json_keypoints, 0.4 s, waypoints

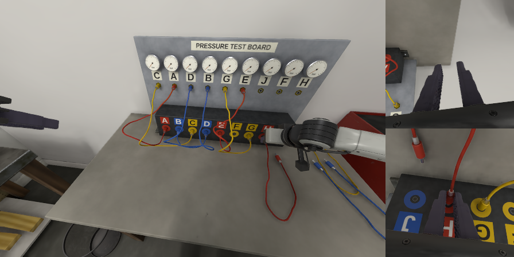R 516 -354 69, 63 -13 -77, 21 98 0, 14. L 442 369 264, 64 -1 -77, 0 100 0, 26. Base. Head -4 42. Camera 153 -6 485, 74 -5 -67, -7 -100 0
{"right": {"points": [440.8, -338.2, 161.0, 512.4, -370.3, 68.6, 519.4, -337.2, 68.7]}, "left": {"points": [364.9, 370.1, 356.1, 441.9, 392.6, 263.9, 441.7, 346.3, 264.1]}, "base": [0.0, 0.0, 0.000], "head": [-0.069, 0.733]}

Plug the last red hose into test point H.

{"right": {"points": [461.9, -341.7, 162.1, 535.4, -368.6, 70.6, 539.8, -348.7, 70.5]}, "left": {"points": [365.4, 369.9, 355.9, 442.4, 392.4, 263.7, 442.2, 346.2, 263.9]}, "base": [-0.3, 0.1, 0.000], "head": [-0.071, 0.733]}
